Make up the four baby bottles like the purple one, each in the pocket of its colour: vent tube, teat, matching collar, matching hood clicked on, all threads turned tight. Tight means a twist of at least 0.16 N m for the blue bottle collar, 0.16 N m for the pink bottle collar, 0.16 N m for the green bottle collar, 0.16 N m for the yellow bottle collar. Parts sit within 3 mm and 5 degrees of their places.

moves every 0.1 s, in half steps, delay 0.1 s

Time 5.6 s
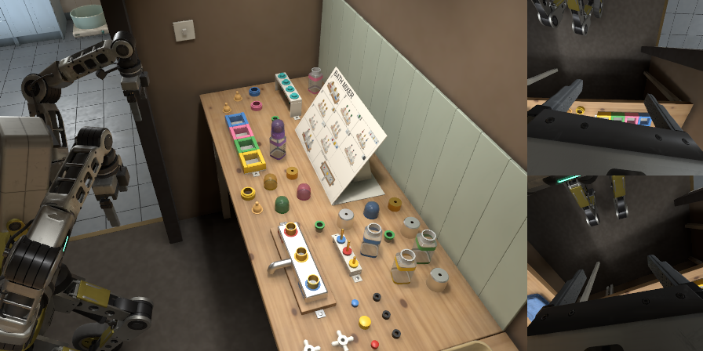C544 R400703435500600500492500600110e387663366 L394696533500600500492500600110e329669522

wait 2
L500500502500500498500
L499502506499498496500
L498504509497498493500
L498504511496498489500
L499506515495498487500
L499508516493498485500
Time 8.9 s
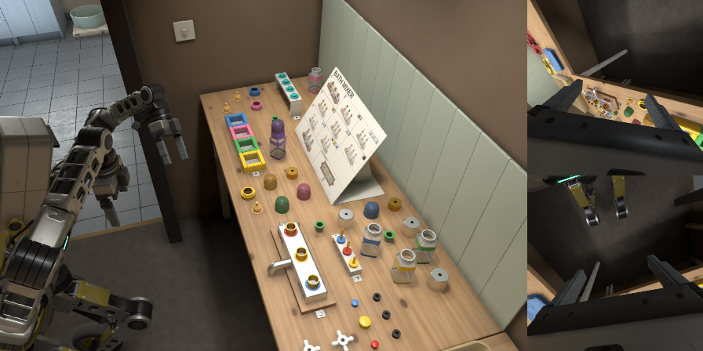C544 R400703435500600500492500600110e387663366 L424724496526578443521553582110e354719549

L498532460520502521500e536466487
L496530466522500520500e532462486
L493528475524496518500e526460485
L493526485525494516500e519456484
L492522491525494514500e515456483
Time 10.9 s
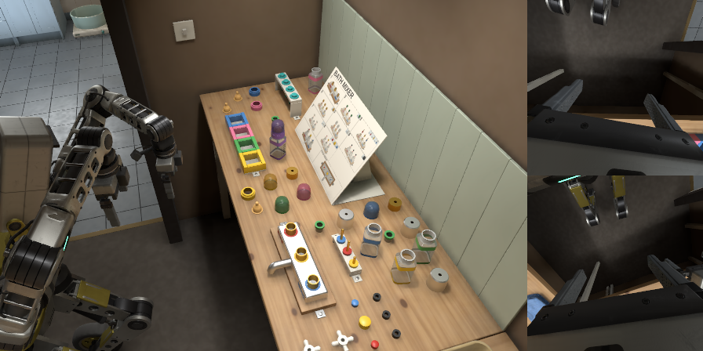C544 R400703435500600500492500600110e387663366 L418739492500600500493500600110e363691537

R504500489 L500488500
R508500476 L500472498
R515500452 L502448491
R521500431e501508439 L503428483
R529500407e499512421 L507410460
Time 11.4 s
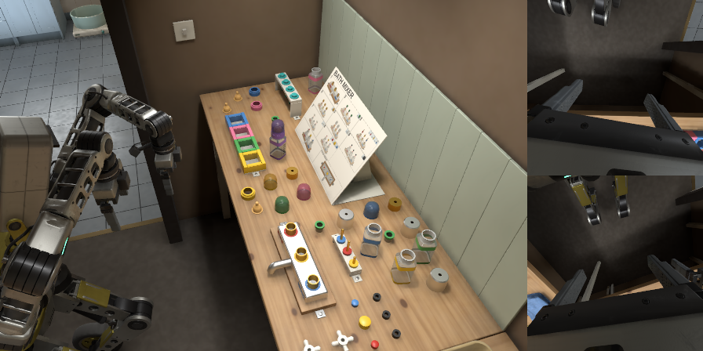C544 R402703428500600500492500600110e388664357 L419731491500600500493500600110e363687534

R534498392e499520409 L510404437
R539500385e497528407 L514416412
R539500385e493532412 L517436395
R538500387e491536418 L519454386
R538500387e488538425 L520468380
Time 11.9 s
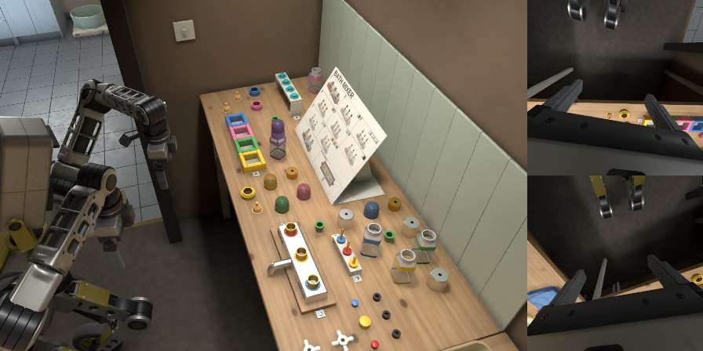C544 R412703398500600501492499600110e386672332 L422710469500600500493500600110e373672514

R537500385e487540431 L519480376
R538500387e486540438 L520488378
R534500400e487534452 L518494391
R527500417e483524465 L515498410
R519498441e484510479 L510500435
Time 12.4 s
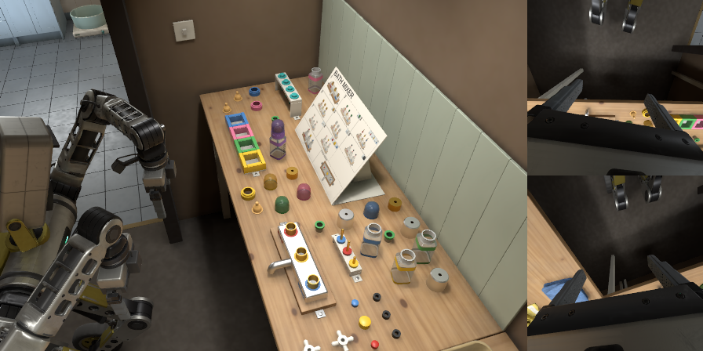C544 R421704369500600501492499600110e382682317 L427705438499600500493499600110e382667489

R513498461e486502488 L506500458500500498500
R506500480e491498496 L504500479
R503500493
hold
hold
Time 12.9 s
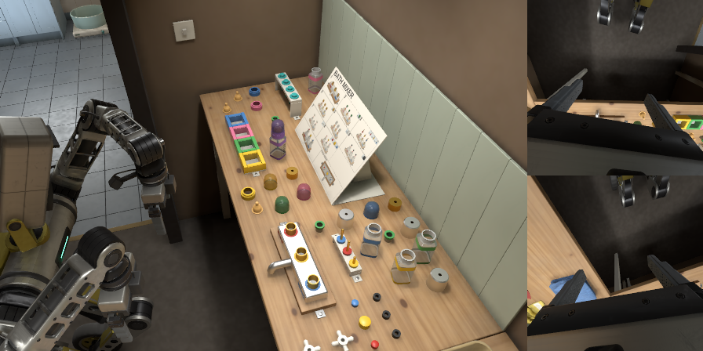C544 R424703362500600500492500600110e380682315 L429705430500600500493500600110e384667484

hold
L500498500
R500494500e500492500 L500494500e498492500
R500484500e500482500 L500484500e498482500
R500472500e500470500 L500472500e498470500
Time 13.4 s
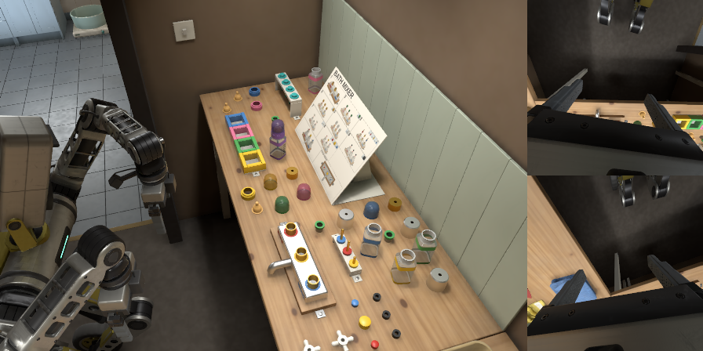C544 R424702362500600500492500600110e380680315 L429704430500600500493500600110e384666484

R500460500e500462500 L500460500e500462500
R500450500e500456502 L500452500e500458498
R500446500e501454506 L500448500e499458496
R500452500e501456504 L500452500e500458498
R500460500e500458500 L500458500e500458500
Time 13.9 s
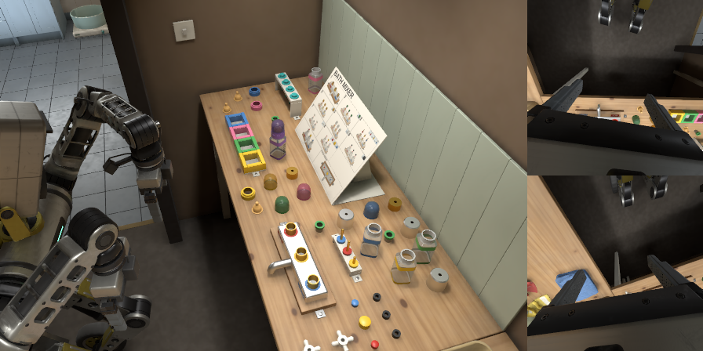C544 R424689362500600500492500600110e380669316 L429691430500600500493500600110e384655483

R500462500e500460498 L500460500e500458502
R500460500e500458500 L500458500e500458502
R500458500e500458500 L500458500e500458502
R500458500e500458500 L500458500e500458500
R500458500e500458500 L500460500e498458500
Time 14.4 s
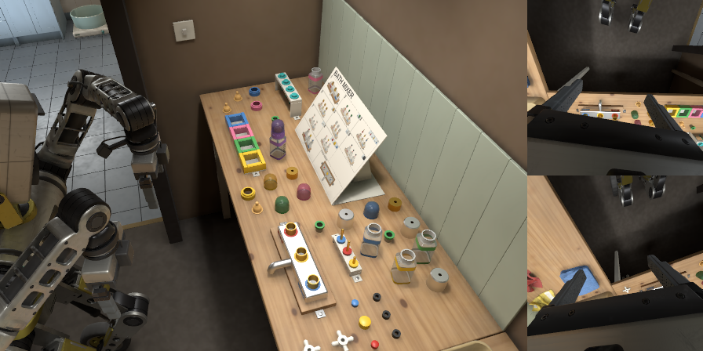C544 R424678362500600500492500600110e380657316 L429679430500600500493500600110e384643483

R500460500e500460500 L500460500e498458500
R500460500e500460500 L500462500e500460502
R500460500e500460500 L500460500e500460502
R500460500e500460500 L500458500e500458500
R500460500e500458500 L500458500e500458500
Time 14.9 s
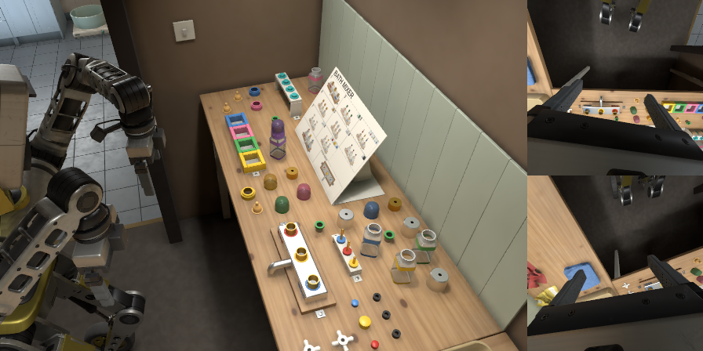C544 R424666362500600500492500600110e380646316 L429668430500600500493500600110e384632483

R500462500e500460500 L500462500e500458502
R500468500e499462496 L500470500e501460504
R500480500e499472496 L500480500e501468506
R500492500
R500498500 L500498500
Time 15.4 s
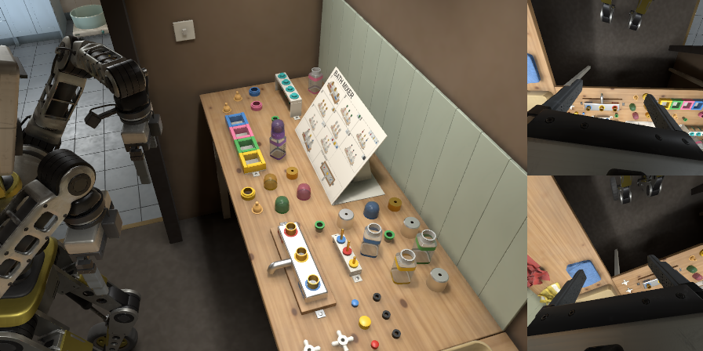C544 R424659362500600500492500600110e380638315 L428661430500600500493500600110e384623484

hold
hold
hold
hold
B500500504
B500500511
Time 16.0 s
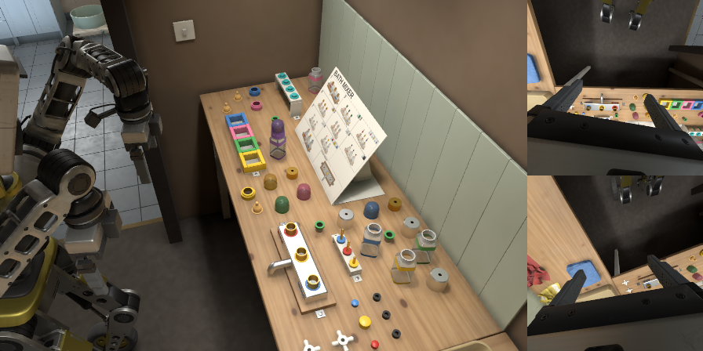C544 R424659362500600500492500600110e381638315 L428661430500600500492500600110e383623484

B500500518
B500500526
R500500502 L500500502 B500500533
B500500540
B500500547
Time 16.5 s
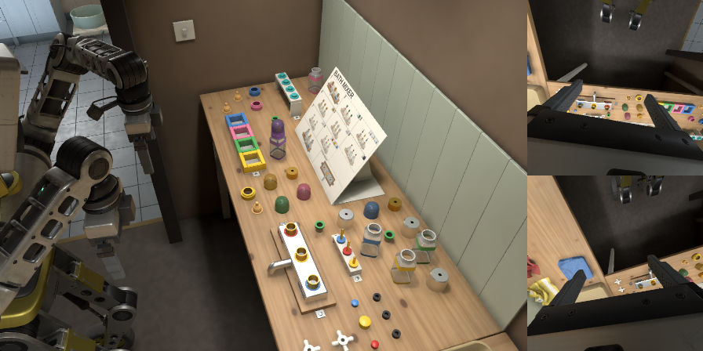C544 R430659373500600500481500598110e391638321 L427661441500600500482500598110e376623489

L500500500500498500500 B500500553
B500500558
B500500564
R500500502 B500500569
L498498502 B500500573
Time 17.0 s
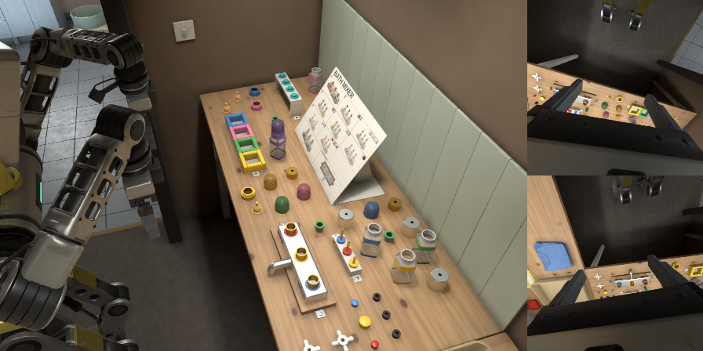C544 R438659396500600500459500591110e412638337 L420661462500600500459500591110e359623498

B500500576
B500500579
L500500500 B500500581
B500500582
B500500583
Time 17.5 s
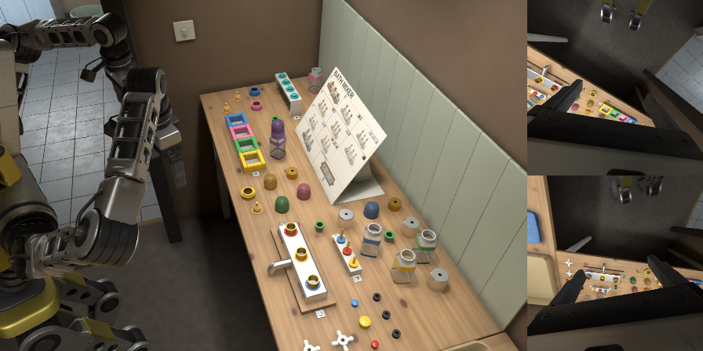C544 R440660426500600500436500577110e430638359 L405661484500600500436500577110e340623502

B500500584
B500500583
B500500581
B500500579
B500500577
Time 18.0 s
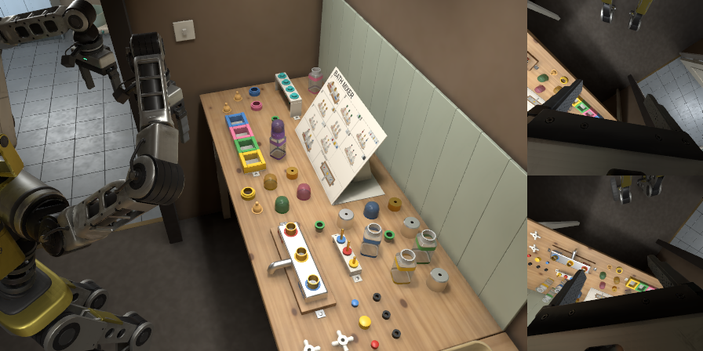C544 R432659462500600500414500551110e445638399 L379661505500600500414500551110e309623500

B500500574
B500500569
B500500564
B500500560
B500500554
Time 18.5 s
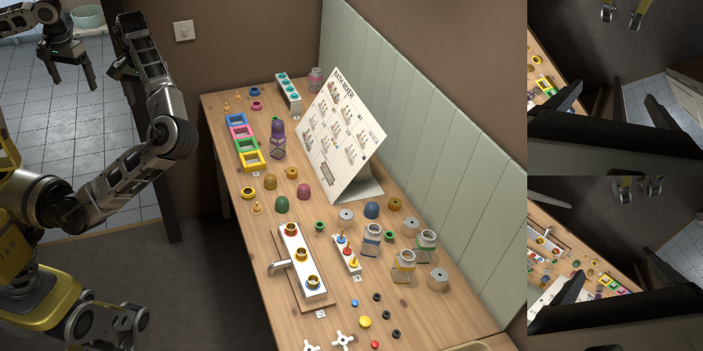C544 R418659486500600500404500528110e446638429 L356661514500600500404500527110e290623491

B500500548
L502500500 B500500541
R502500500 B500500534
B500500527
R502500498 B500500520
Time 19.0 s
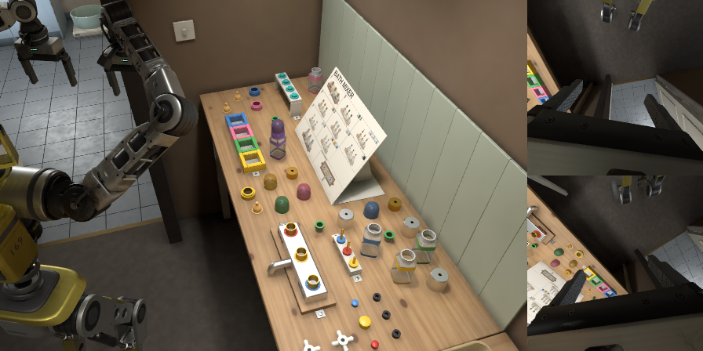C544 R407659498500600500401500513110e444638446 L342661517500600500401500513110e280623484

B500500513
L502500500500502500500
R502500500 B503500496
L502500500500500500500 B509500487
B517500479
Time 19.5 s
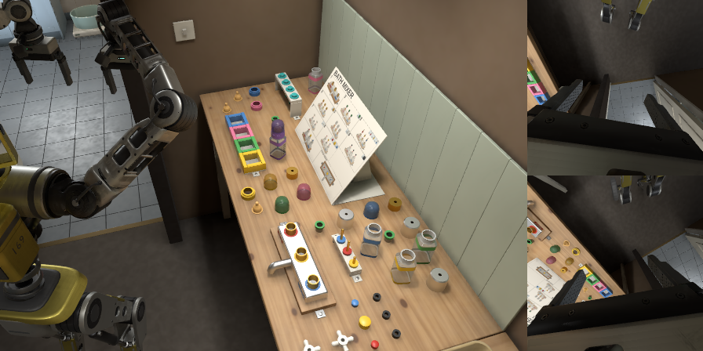C544 R407659500500600500401500512110e444638448 L341661518500600500401500513110e280623486

B524499471
R500500502 B530499463
R502500500 B536499455
L502500500 B541498447
B546497441
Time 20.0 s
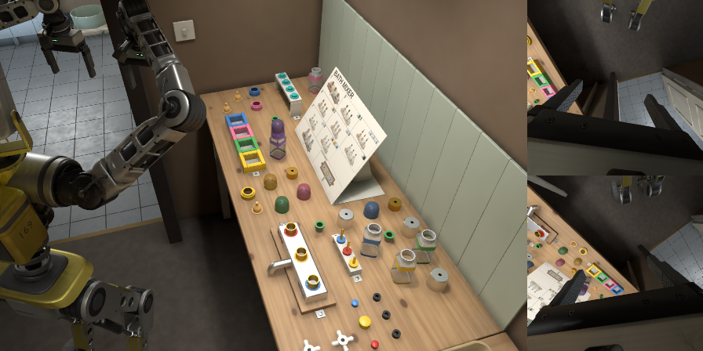C544 R419659504500600500403500525110e449638448 L356661531500600500403500525110e289623503

B550497436
B555497431
R502500500 B558496426
B561495422
L504502499 B562495420
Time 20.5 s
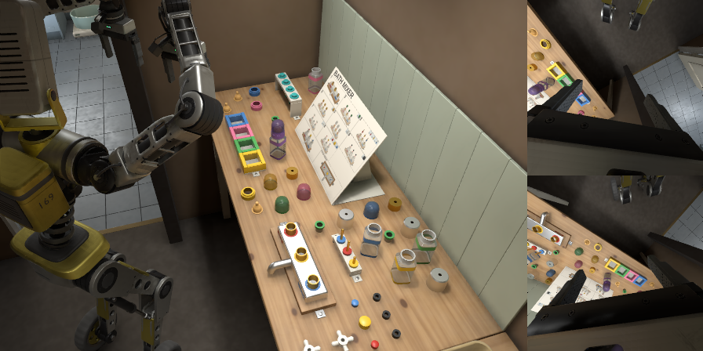C544 R448659507500600500414500552110e461638444 L395661551500600500415500552110e326623546

B563495419
B564495418
B564495418
B563496420
B561496422
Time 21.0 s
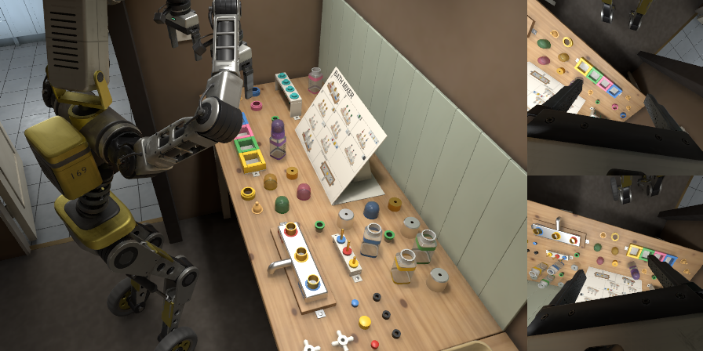C544 R475659502500600500432500573110e469638438 L437662558500600500432500574110e364623570

B559496425
B556496428
B552497433
B548497439
B543498446
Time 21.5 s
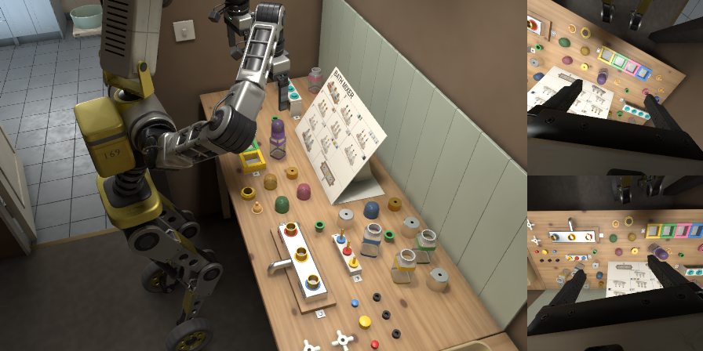C544 R501659488500600500456500590110e478638429 L481662553500600500457500590110e420623587

R498500500 L498498500 B537498452
B531499459
B525499467
B519500476
R500500502 B513500485
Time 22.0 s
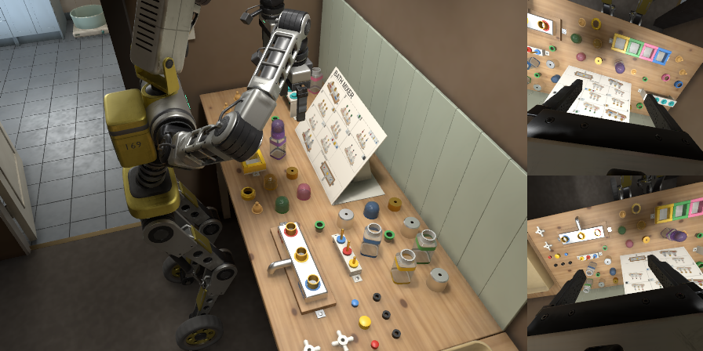C544 R512660479500600500470500595110e480638423 L502661546500600500470500595110e446623589

L498500502 B506500493
hold
hold
hold
hold
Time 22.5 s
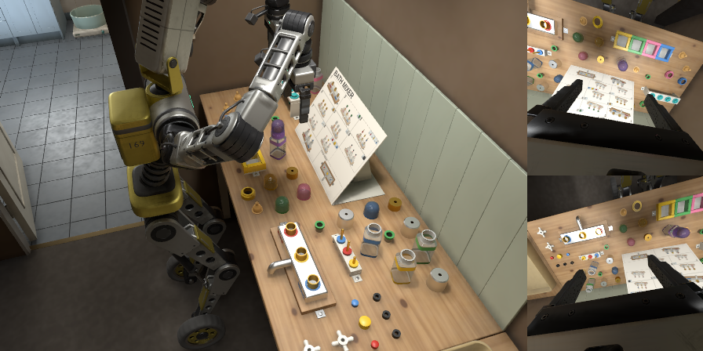C544 R513659478500600500471500596110e481638423 L503661546500600500471500596110e448623589

R507510495500500500460 L504508509500500500460
R514522489500504500500 L508520521500502500500
R529544480498518502500 L516538540498510502500
R543562469499538504500 L521552557499522504500
R557578459501566506500e506534477 L529568578499542506500
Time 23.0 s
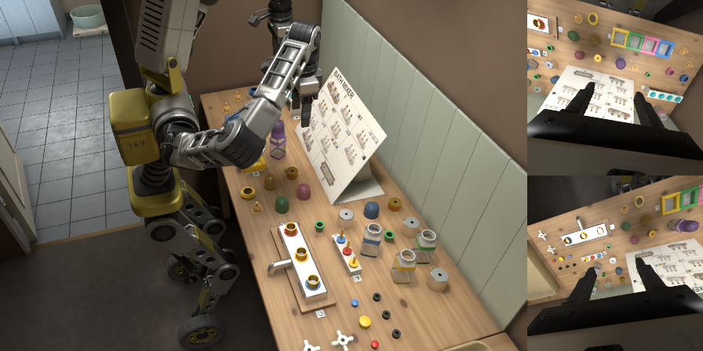C544 R519668474498600500485500599070e482643420 L506669554499600500479500598070e450627596

R564586451501588508500e506534477 L534576593500560510500e525550554
R566584449502598510500e507534482 L538580603501572514500e529556547
R564576451504598509500e507530484 L539578607503580514500e531558537
R562570454505598507500e506530487 L539576607507586513500e530556529
R560564454507600507500e506528487 L539572609509590513500e528552519
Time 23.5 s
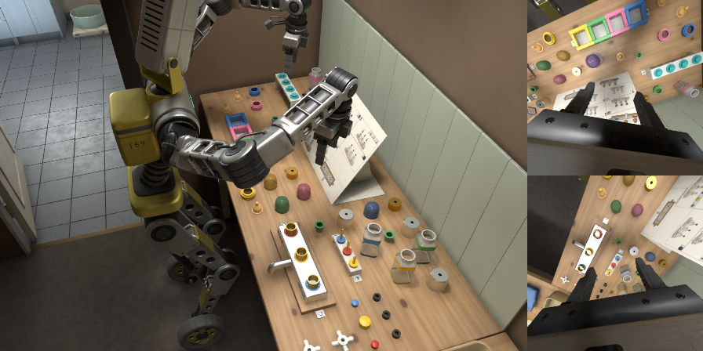C544 R535688462492600506560500580070e484650416 L515688579489599504537500593070e456639607

R558562454507600505500e505534485 L541568610510594512500e523548516
R559560456509598504500e507542482 L541566610514596512500e515542515
R561556456511598502500e505546483 L542562612516598507500e506536523
R562554454510600500500 L542560614517598505500e496534531
R562552454510600498500e499536486 L542556616518596501500e485532539
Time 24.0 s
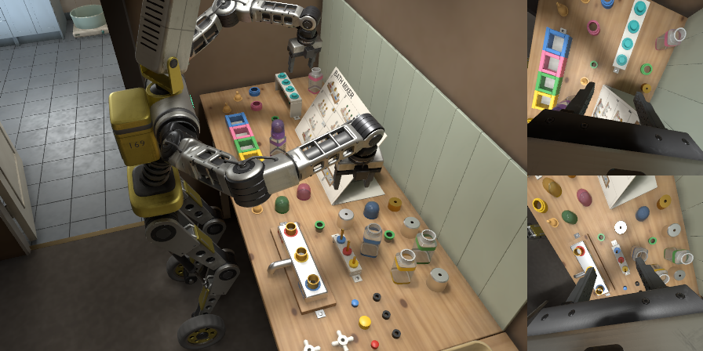C544 R553706448502598520599501490070e485662411 L527708612494596527598500521070e461654614

R564552451507598497500e500534490 L545554618518594499500e478530545
R568552448507598495500e503524495 L545550618516592497500e472532548
R573550447507600493500e507514503 L545548620515588493500e469538549
R579550442506600491500e518518511 L548544621513582491500e471544542
R584550439504596489500 L547540617510574490500
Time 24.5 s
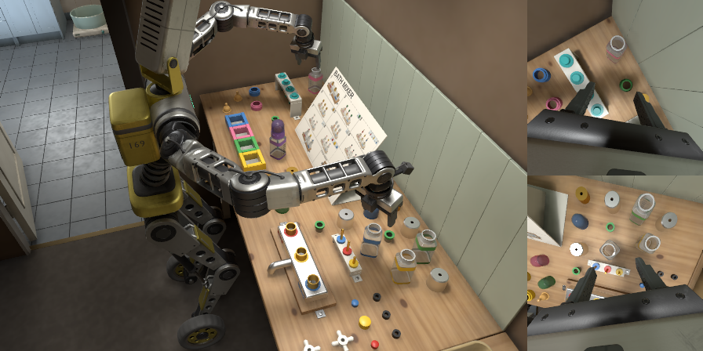C544 R572720434525596515551500414070e488668411 L539722644523591534582501443070e454664626

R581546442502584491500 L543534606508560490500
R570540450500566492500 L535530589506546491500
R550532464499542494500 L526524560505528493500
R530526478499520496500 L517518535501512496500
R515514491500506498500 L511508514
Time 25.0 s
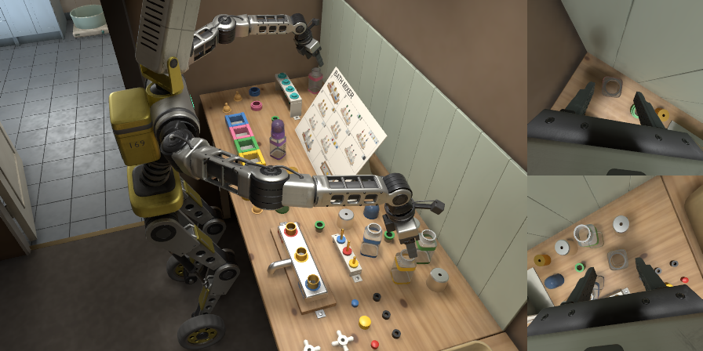C544 R587730422534594501502500400070e496671419 L546730664539588527557501418070e456675628

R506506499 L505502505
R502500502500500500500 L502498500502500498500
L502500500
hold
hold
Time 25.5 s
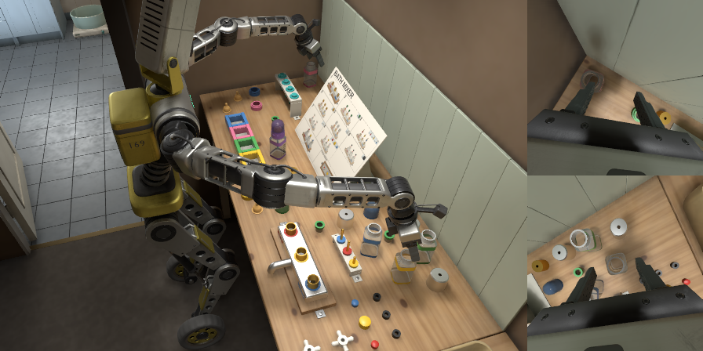C544 R589731422534594500500500400070e498673421 L547731666540588527556500417070e457677626

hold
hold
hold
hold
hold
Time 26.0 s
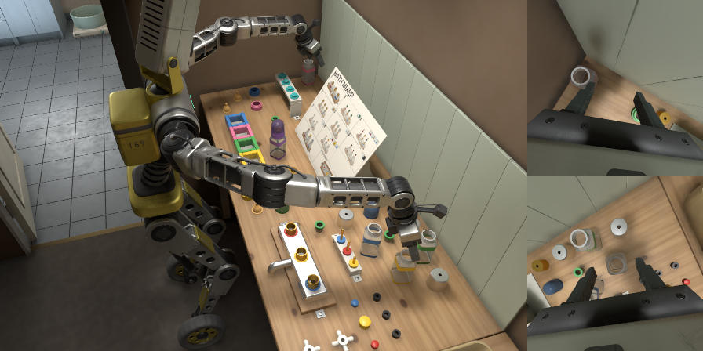C544 R589731422534594500500500400070e498673421 L547731665540588527556500417070e457677626

hold
L499490504500498500488
L494480513502496498500
L489478537505486493500
L481486563506476491500
L479502573510470488500
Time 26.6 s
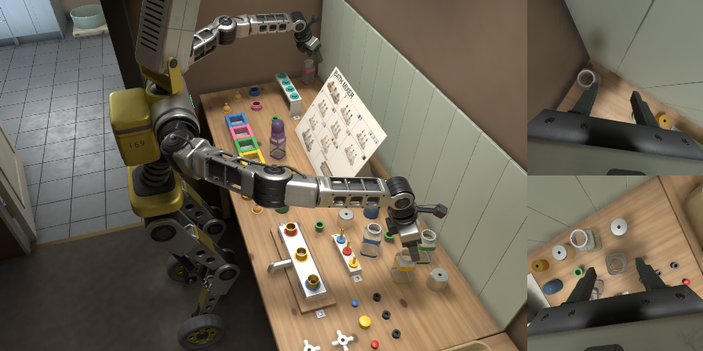C544 R589731422534594500500500400070e498673421 L545727671541586532562500422058e456676628

L479518571512468488500
L485528550509476492500e500512498
L492528524505486495500e506510499
L499518506e502506498
L498508502
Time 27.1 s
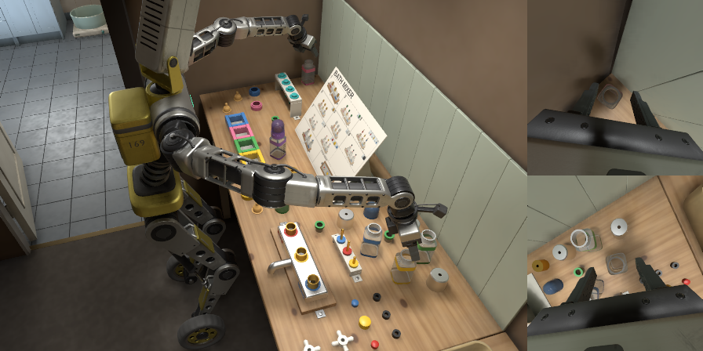C544 R589731422534594500500500400070e498672421 L541732684539580546577500436058e455679628

hold
L500500500
hold
hold
hold
L500518500
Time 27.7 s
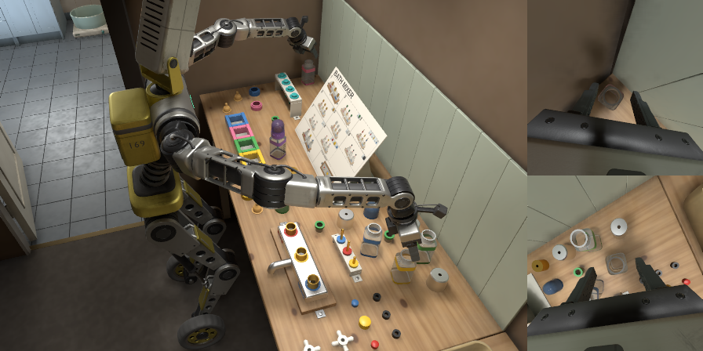C544 R589731422534594500500500400070e498673421 L541733684539580547577500436058e455679628

L500536500500502500500
L500546500
L500544500
L502530500
L500514500500502500476
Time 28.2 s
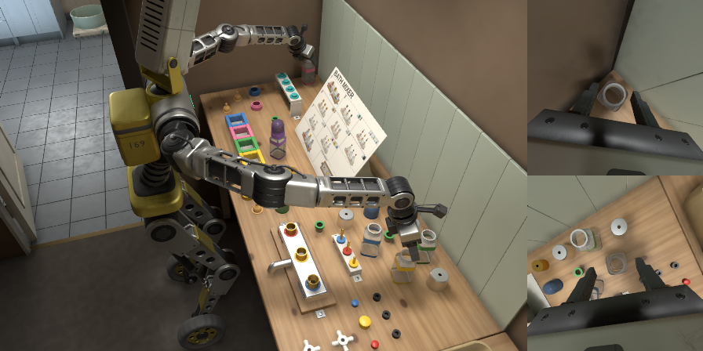C544 R589731422534594500500500400070e498673421 L541743684539580546576500436058e457685627

hold
L500500500500500500500
hold
hold
L500494500500500500494
